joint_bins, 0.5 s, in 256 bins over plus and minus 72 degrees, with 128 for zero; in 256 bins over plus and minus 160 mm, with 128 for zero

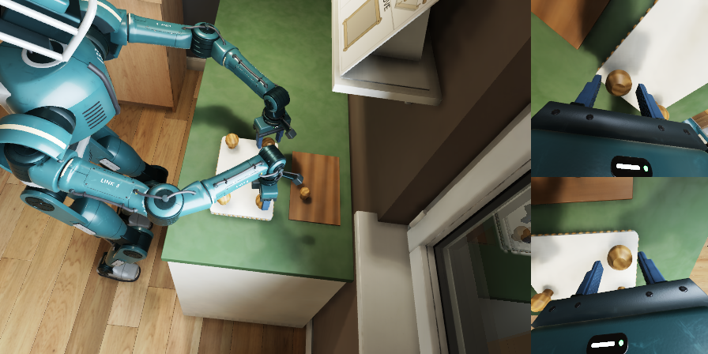R joints 78 12 -81 53 77 -87 -151, 593 -93 83, 1 0 -100, 19 -98 0, 62. L joints 78 17 -84 57 79 -86 161, 589 125 74, 0 -1 -100, -86 -52 0, 62. Torso joints 372. Base. Camera 536 -688 1165, 4 52 -85, 99 9 11

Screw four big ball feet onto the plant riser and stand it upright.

125 127 122 125 129 135 104 143 125 127 128 125 126 131 132 143 128 128 128 128
